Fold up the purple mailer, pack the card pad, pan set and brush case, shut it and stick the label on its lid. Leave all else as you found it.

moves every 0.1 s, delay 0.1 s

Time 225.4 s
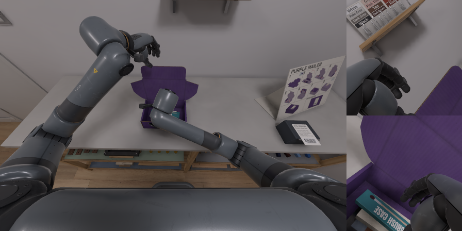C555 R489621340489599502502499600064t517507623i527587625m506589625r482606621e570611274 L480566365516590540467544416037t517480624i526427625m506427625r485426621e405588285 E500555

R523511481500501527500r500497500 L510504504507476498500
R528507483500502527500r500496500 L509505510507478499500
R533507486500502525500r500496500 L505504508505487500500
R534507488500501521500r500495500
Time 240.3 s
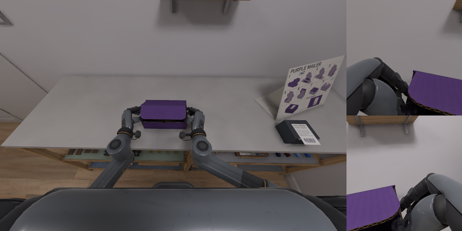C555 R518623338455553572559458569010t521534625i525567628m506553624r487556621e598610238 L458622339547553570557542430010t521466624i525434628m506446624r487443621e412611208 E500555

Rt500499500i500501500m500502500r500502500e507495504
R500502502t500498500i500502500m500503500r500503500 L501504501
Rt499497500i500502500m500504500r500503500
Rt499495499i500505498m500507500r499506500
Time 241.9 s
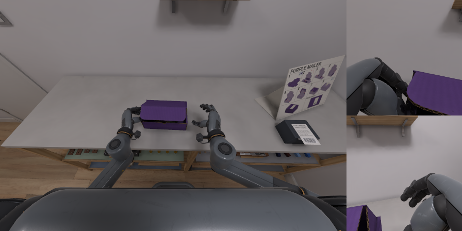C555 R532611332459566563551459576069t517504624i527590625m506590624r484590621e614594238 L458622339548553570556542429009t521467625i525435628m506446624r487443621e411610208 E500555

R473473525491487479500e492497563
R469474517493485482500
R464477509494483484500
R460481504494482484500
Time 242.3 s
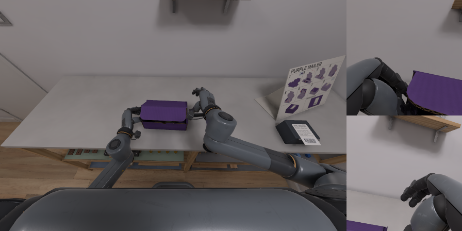C555 R522601340469582549525458587069t517504624i527590625m506590624r484590621e611592258 L459622338548554569556542429009t521467625i525436628m506446624r487443621e411610208 E500555

R453489497491480482500e473488556
R449498491489479480500e466486557
R451509485490480480500e464490547
R459517483492482483500e466494534 Lt496490497
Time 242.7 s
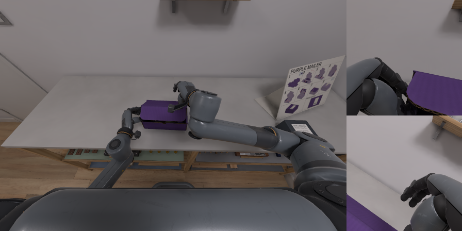C555 R500597338484595527483470594069t517504624i527590625m506590624r484590621e595587286 L459623338548554569556542429009t521467625i525436628m506446624r487443621e411610208 E500555

R476512489495489490500e480497518
hold
hold
hold
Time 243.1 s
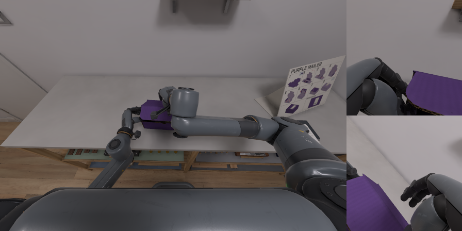C555 R492601333494598520467479592069t517504624i527590625m506590624r484590621e590586291 L459623338548554569556542429009t520467625i525436628m506446624r487443621e412610208 E500555

hold
hold
R499501501
hold
R499500501
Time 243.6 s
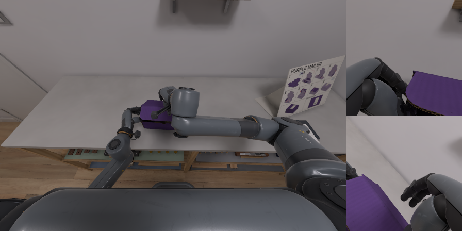C555 R492601334493598520468479592069t517504624i527590625m506590624r484590621e590586291 L458623339548554569556542429009t520467625i525436628m506446624r487443621e411610208 E500555

hold
hold
hold
R500505500500501500500 L499502500t498495499i499507499
R500509499500502500500 L498502500t501500500i500501500
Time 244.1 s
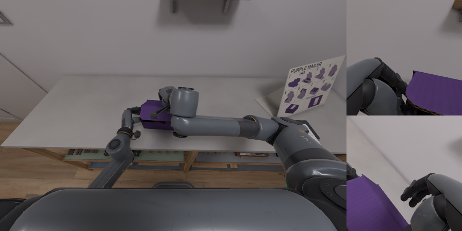C555 R492601334493598520468479592069t517504624i527590625m506590624r484590621e590586291 L458623338548554569556542429009t520467625i525436628m506446624r487443621e411610208 E500555

R500510499500503500500 L498502501t500501500i500499500m500499500r500499500
R500510498 Lt500502500i500498500m500498500r500498500
R500511499500502500500 Li500498499m500497500r500497500
R500510499501502500500 L499500500t498503499i500497499m500496500r500496500
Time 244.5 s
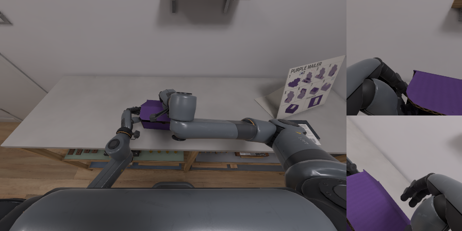C555 R492605333494598520471479593069t517504624i527590625m506590624r484590621e589588290 L458623339549554569556541428012t522469625i525435628m506446624r486442621e411610208 E500555

R500506499 Lt497507499i501490499m500490501r499492500
R500502499500501500500 L499500499t496513499i501491498m500486501r499487500
L498500494t495519498i501490498m500485500
R500500500 L496498488t497518499i501490498m500485500r499487500
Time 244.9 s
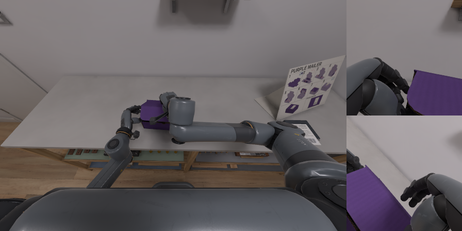C555 R492608333494598521473478594069t517504624i527590625m506590624r484590621e589590289 L458623338549554568555541428032t519478624i526426626m506434625r486432621e410609207 E500555

L492495485t499516499i501487499m500483500r498483500
L486493485t500515501i501484500m500481501r498480500
L477492486t501514501i502483500m500478500r498478500
L470490489500500501500t500517499i501486500m500479500r498483500e486480484
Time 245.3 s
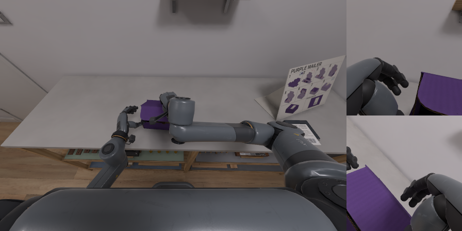C555 R492608333494598521473478594069t516504624i527590625m506590624r484590621e589590289 L454621333548554568555542428065t517496623i527413625m506416625r484415621e410606201 E500555

L471486505498498502500i501490499m500484499r499485500
L477482524495496503500i501493499
L490479540492497505500i501495499
L502478547489499507500e453478580
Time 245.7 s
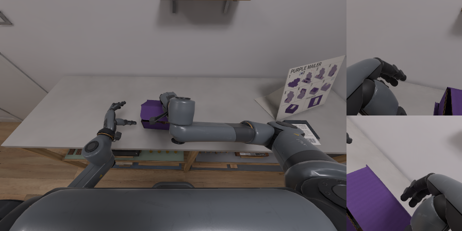C555 R492608333494598521473478594069t516504624i527590625m506590624r484590621e589590289 L442615335545558568556541428096t517512622i529397624m506394624r482394621e397598205 E500555

R501501501 L511479546487504509500m500499500e462471583
L516481542486510509500e473464577
R500500500 L520486536486517509500
L522491530486522510500
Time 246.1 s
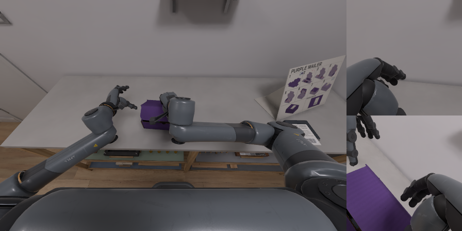C555 R492608333494598521473478594070t517504624i527590625m506590624r484590621e589590289 L446607353542574553546532418096t516513622i529395624m506393624r482393621e380586237 E500555

L523496525488526510500
L523500521490528509500
L523503517492529509500
Rt501500500 L522504515494529509500
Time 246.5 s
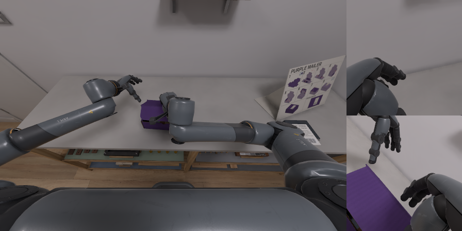C555 R492608333494598521473478594070t516504624i527590625m506590624r484590621e589590289 L457607364544588518503518402096t517513622i529395624m506393624r482393621e378565264 E500555

L522506513495529508500
L522508512497529508500
L521510511499529508500
R501500500 L522512510500529508500
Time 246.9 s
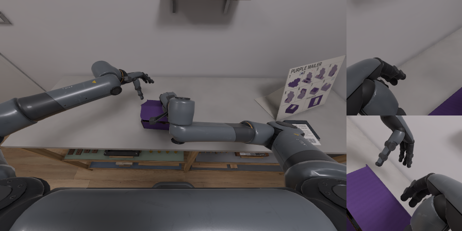C555 R492608333494598521473478594070t517503623i527590625m506590624r484590621e589590289 L465610368536593497464511407096t517513622i529395624m506393624r482393621e383559276 E500555

Rt500501500 L522514510501530508500
L522515511502532508500
L523517510504532507500
R500500500 L523519509505532506500
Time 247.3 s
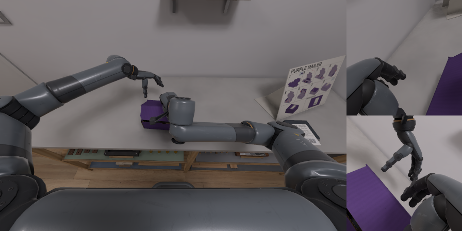C555 R492608333494598521473478594070t517504623i527590625m506590624r484590621e589590289 L474616373520597485426505433096t517513622i529395624m506393624r482393621e395562291 E500555

Rt499501500 L522522508505532505500
L523524507506532504500
L523529503506527503500
R500500500 L522530500505521503500
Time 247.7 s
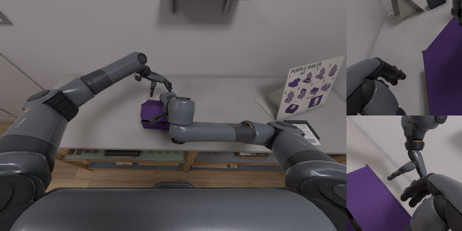C555 R492608333494598521473478594069t517504623i527590625m506590624r484590621e589590289 L484625376506599486403502476096t517513622i529395624m506393624r482393621e414567303 E500555

L514520499503512502500
hold
hold
hold
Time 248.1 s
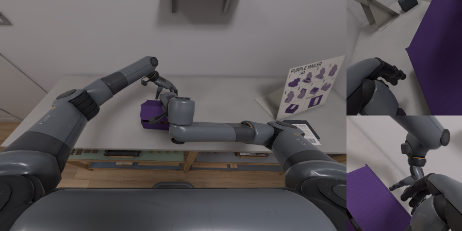C555 R492608333494598521473478594069t517504623i527590625m506590624r484590621e589590289 L490634376501599490400501497096t517513622i529395624m506393624r482393621e425570306 E500555

hold
Rt501500500
L500500501
L499501501
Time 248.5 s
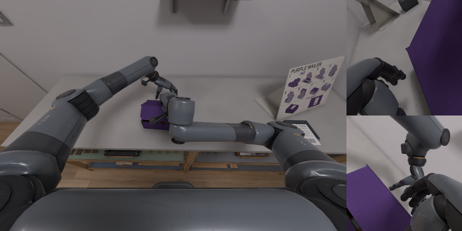C555 R492608333494598521473478594069t517504623i527590625m506590624r484590621e589590289 L489633376501599490400501496096t517513622i529395624m506393624r482393621e425570306 E500555

hold
L500500500
R501500500
hold
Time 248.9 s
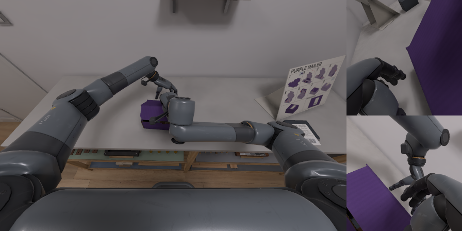C555 R492608333494598521473478594069t517504623i527590625m506590624r484590621e589590289 L489634376501599490400501496096t517513622i529395624m506393624r482393621e425570306 E500555

Rt499500500
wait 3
L501500500
hold
L500500500
Rt500500501 L499500500
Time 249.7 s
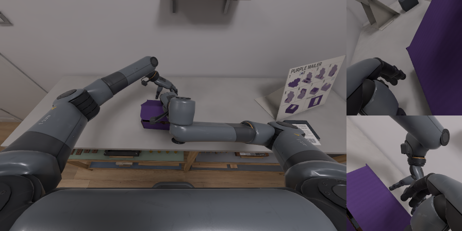C555 R492608333494598521473478594069t517504623i527590625m506590624r484590621e589590289 L490634376501599490400501496096t517513622i529395624m506393624r482393621e425570306 E500555

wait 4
Rt500499499
hold
hold
hold
Rt500501500
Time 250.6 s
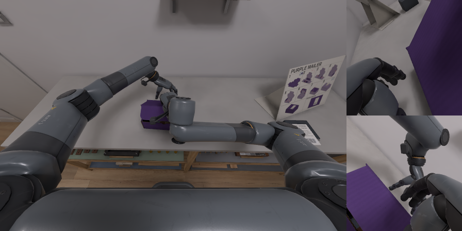C555 R492608333494598521473478594070t517503623i527590625m506590624r484590621e589590289 L489634376501599490400501496096t517513622i529395624m506393624r482393621e425570306 E500555

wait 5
L500504494500501500500
L500507489
R500501500503500501500 L500508487500501500500
R500503500506501502500 L500506489
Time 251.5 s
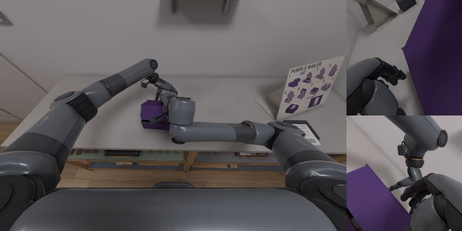C555 R492608333494598521473478594070t517503623i527590625m506590624r484590621e589590289 L489636373501599490400501497096t517513622i529395624m506393624r482393621e423572305 E500555

R501505500510501503500 L500503494
R501507502511501503500
R501509506e505500496 L500500499
R501510509499500500500
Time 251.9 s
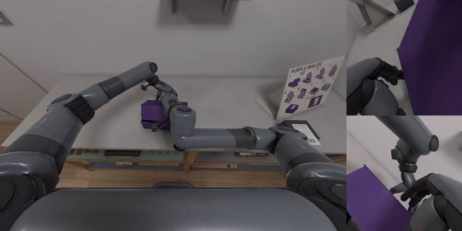C555 R492610334491594534475465590069t516504623i527590625m506590624r484590621e591592286 L489637371501599490400501498096t516513622i529395624m506393624r482393621e421573304 E500555

R500511511495500499500 Lt501500500
R500511510494500499500
R500511510493500498500t501501501
R500511511493500498500
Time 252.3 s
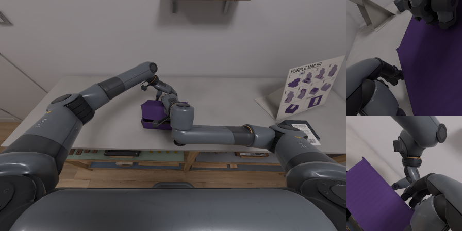C555 R492615338493596525475474593070t517503623i527590625m506590624r484590621e590591287 L489637371501599490400501498096t516513622i529395624m506393624r482393621e420573304 E500555

R500511511492500498500t501502501 Lt502500500
R500510510492500498500t500502500r500498500
R500506506495500498500t499507500i500497500m500498500r501494500
Rt499509500i500496500
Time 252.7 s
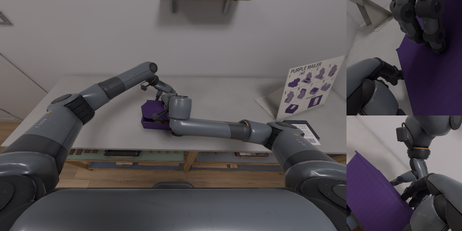C555 R492619342496599515474484595074t518500624i528591625m506590624r484589621e589590289 L489637371501599490400501498096t516513622i529395624m506393624r482393621e421573304 E500555

R501502501500500500500
hold
hold
Rt500506500 Lt502500499
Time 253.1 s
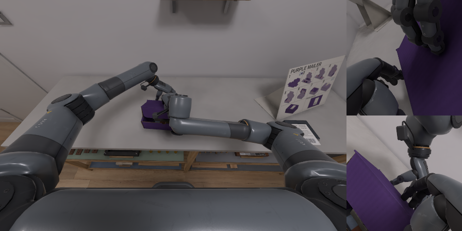C555 R492619342495599515474484595070t517502624i528590624m506588624r484584621e589590289 L489637371501599490400501498096t516513622i529395624m506393624r482393621e421573304 E500555

hold
R500502500
Rt500504500i500497500 Lt503499500
Rt500503500i500498500m500501500 Lt503498501
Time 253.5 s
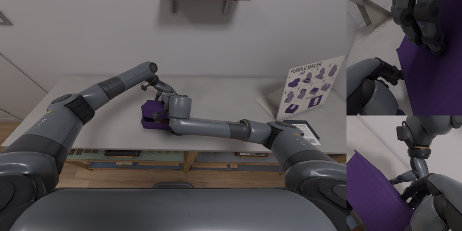C555 R492619342495599516474484595070t517502623i528590624m506588624r484584621e589590289 L489637371501599490400501498096t517512621i529395624m506393624r482393621e421573304 E500555

Rt500502500 Lt503497501
Rt500502501i500499501 Lt503496501
Lt503496501
Rt500503501
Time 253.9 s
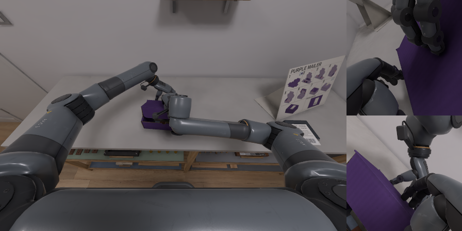C555 R492619342496599515474484595073t517500623i528590625m506589624r484584621e589590289 L489637371501599490400501498096t518509622i529395624m506393624r482393621e421573304 E500555

Rt500505500i500498500 Lt502499500
R501502500t500509500i500496500m500499500
hold
Rt500509501 L501500500500500500500
hold
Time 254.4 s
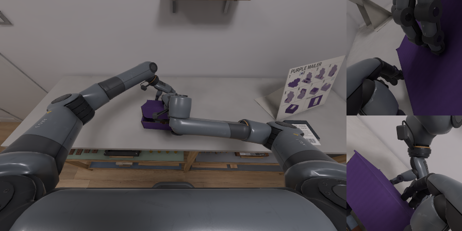C555 R493619342496599515474484595071t517502623i528590625m506588624r484584621e589590289 L489637371501599490400501498096t518508622i529395624m506393624r482393621e421573304 E500555

hold
Rt500505500
Rt500504500
Rt500503500i500497500
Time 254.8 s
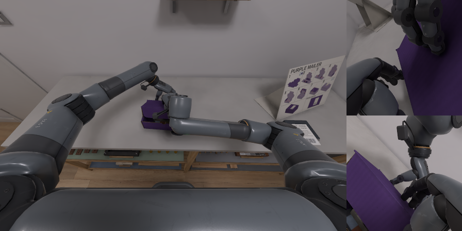C555 R493619342496599515474484595070t517503624i528590625m506588624r484584621e589590289 L489637371501599490400501498096t518508622i529395624m506393624r482393621e421573304 E500555

hold
R500502500t500503500i500498500m500501500
Rt500502500
hold
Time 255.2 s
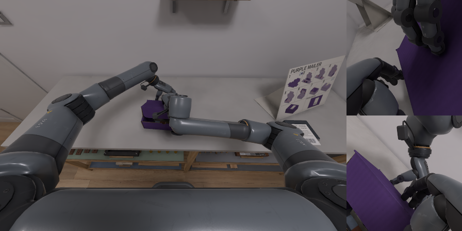C555 R492619342496599515474484595071t517501623i528590624m506588624r484584621e589590289 L489637371501599490400501498096t518508622i529395624m506393624r482393621e421573304 E500555

R501504499501500500500t500502500i500499500
R500509498503500501500t500501500i500499500m500499500
R500513496506500501500t500500501i500501500m500501500r500501500 L500500501
R501515494508500502500t500500501i500501500
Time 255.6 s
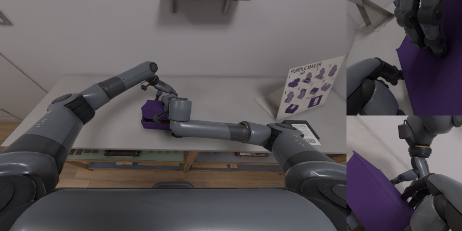C555 R492621341494598520474479594075t518499623i528591624m506588624r484584621e589592287 L489637371501599490400501498096t518508622i529395624m506393624r482393621e421573304 E500555

R499513492509500502500t500501500
R495508490510500502500r500501500e502507492
R492505489509500502500t499504501i500495501m500498500r500503500 L499500500
R492505488508499502500t500509501i499492501m500497500r500499500 Lt500500501
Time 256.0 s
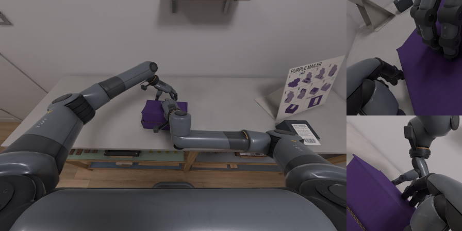C555 R491624338492594533476466591078t517497623i528593624m506591624r484585621e590594284 L489637371501599490400501498096t519508622i529395624m506393624r482393621e421573304 E500555

R493508488t500507501m500496500 L499500500
R495511488500500500500t501506501 Lt498503500
R497515489496500500500t501504501m500498500 L500498503t498504500
R498516492494499499500 L500494509
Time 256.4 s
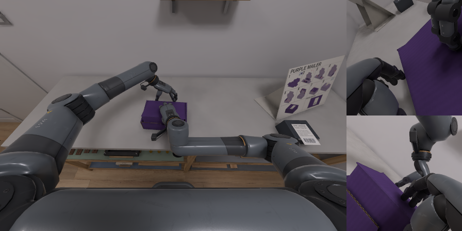C555 R489628334491593536476463590068t517504624i527588625m506589624r484584621e589598281 L489637372501599490400501498096t518511622i529395624m506393624r482393621e421573304 E500555

R499512495494499499500t500498499i500502500m500502500r499507500 L501487512e509490507
R500510497496500499500i500504500 L501479509e504487506
R500507498i500505500m500502500 L501473506e501487505
Ri500502500 L500470505e500487505
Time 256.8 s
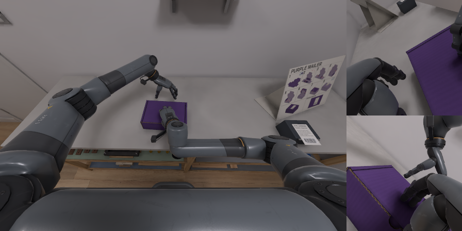C555 R489632332492595530475469592071t517503624i528590625m506591624r484590621e588598281 L489630375501599490400500498096t517513622i529395624m506393624r482393621e423569306 E500555

R500498500499500499500m500500501 L500475504e499489503
R500491501497500499500 L500487503
R499483501496500499500
R499480500495499499500m500499500e498492510
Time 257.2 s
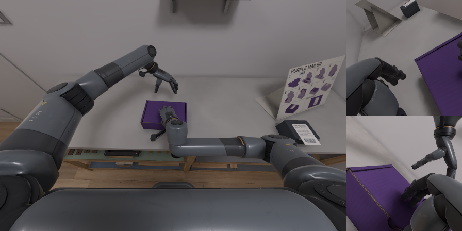C555 R489628332493596527475472593072t517503623i528591625m506592625r483591621e588598282 L489622377501599490400500498096t517513622i529395624m506393624r482393621e423565307 E500555

R500484500496500499500 L501500499
R501491500
hold
hold
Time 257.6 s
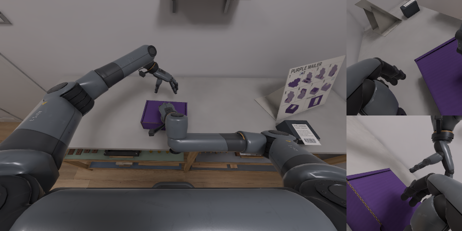C555 R489624332494597523475476594072t517503623i528591625m506591625r483591621e587596284 L490621377501599490400500498096t517513622i529395624m506393624r482393621e423565307 E500555

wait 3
R499500500
L499500499
hold
L499500500
hold
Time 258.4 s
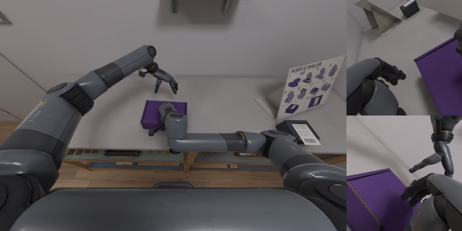C555 R489624332494597524475476594072t517503623i528591625m506591625r483591621e587596284 L489622377501599490400500498096t517513622i529395624m506393624r482393621e423565307 E500555

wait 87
E495500
E475500
E444500
E411500
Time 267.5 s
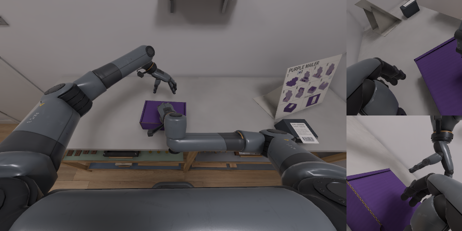C555 R486624332493597523472476593072t517503623i528591625m506591625r483591621e586596287 L485622376501599490400500495096t517513622i529395624m506393624r482393621e421565305 E498555

E385500
E373500
E377500
E396500
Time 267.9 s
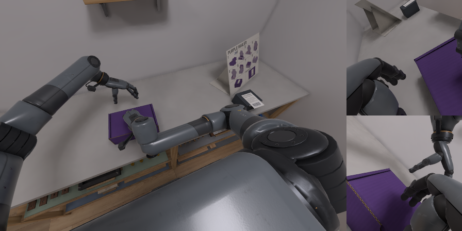C555 R444624316484597518436476573072t517503623i528591625m506591625r483591621e554596318 L425622357505599491412500453096t517513622i529395624m506393624r482393621e397565264 E473555

E429500
hold
hold
hold
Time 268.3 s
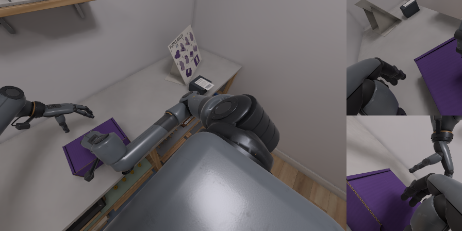C555 R417624290478597511413476544072t517503623i528591625m506591625r483591621e518596331 L384622320508599494435500424096t517513622i529395624m506393624r482393621e391565224 E452555

hold
hold
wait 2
R510493515500496503500t500506500i500496500m500496500r500496500
R521488531500492506500t500511500i499491500m500490500r501491500
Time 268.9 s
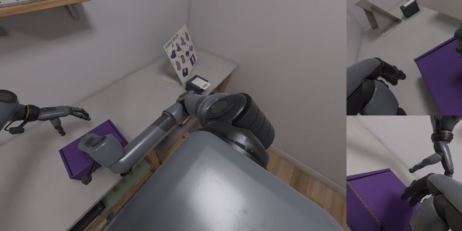C555 R416624289478597511413476543072t517503623i528591625m506591625r483591621e517596332 L383622319508599494435500424096t517513622i529395624m506393624r482393621e391565223 E451555

R528491539500492508500t500513500i499489500m500488500r501489500e561471522
R529496538500493508500t500512500i499489500m500488500r501489500
R528500536500494506500t500510500i499488500m500488500r501488500 L501500500
R526501533500495505500t500499500i500499500m500499500r501494500
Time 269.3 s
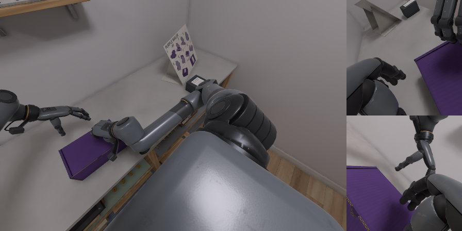C555 R426621304467594508412467533049t517515623i527580625m506580625r484580621e540585339 L383622319508599494435500424096t517513622i529395624m506393624r482393621e391565223 E451555

R526500533500496506500t500503500i500498500m500499500r501494500 L499500499
R529500536500497506500t500499500i500497500m500497500e546464494
R535501540500499505500t500504500
R539501543500502504500t500504500i500495500m500495500
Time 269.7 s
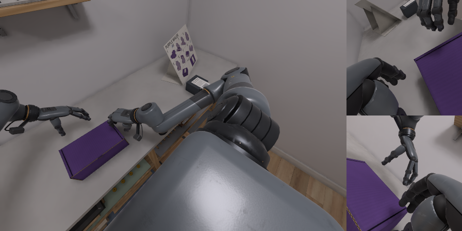C555 R438620319459591506413459527040t517519624i526575625m506575625r485572621e562571339 L383622319508599494436501424096t517513622i529395624m506393624r482393621e391565223 E451555

R541501541500504503500t500502500i500498500m500499500
R542501538501507502500t500507499i500496499m500498499e533473478
R541501535501509501500t499500500i500499500m500499500e528480477
R539500532500510501500t500504499i500497499m500498499e527490474
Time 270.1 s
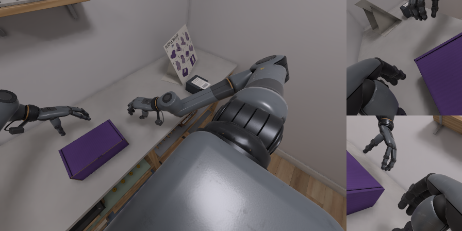C555 R458621338456589510417455532030t517523623i526570624m506570624r485571621e583555328 L383622319508599494435501424096t517513622i529395624m506393624r482393621e391565223 E451555

R542500532500512501500t500499500i500501500m500501500
R547500533501513500500m500501500
R553500534502514500500t500499501
R555500533502514500500
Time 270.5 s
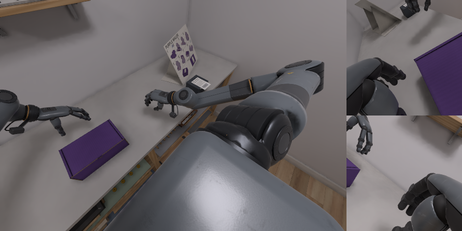C555 R474621351457589517423454544029t517524623i526569624m506570624r485571621e593555316 L383622319508599494435501424096t517513622i529395624m506393624r482393621e391565223 E451555

R555500531502513500500
R555500529503512500500
R555500527503510501500
R555501526503508502500e500539446
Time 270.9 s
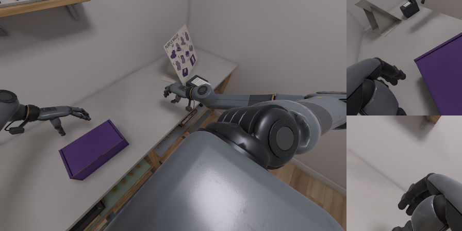C555 R498621365461588528433453557030t517523624i526570624m506571624r485571621e603563293 L383622319508599494435501424096t517513622i529395624m506393624r482393621e391565223 E451555

R556501525504506502500e491544450
R557501524504505502500e486540459
R557500523504504503500
R557501523504504503500
